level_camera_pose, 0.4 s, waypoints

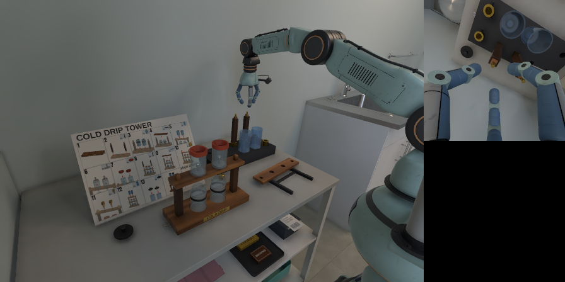R 186 297 1098, 5 99 10, -85 10 -52, 46, tips 0 -31 147, 27 15 147, -27 15 146. Base. Camera 568, 1 42 91, 100 -3 0
R546574525505599510415510448046t500500500i500500500m500500500 B500500500

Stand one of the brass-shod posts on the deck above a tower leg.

R547606527506599512417512445046i500500499
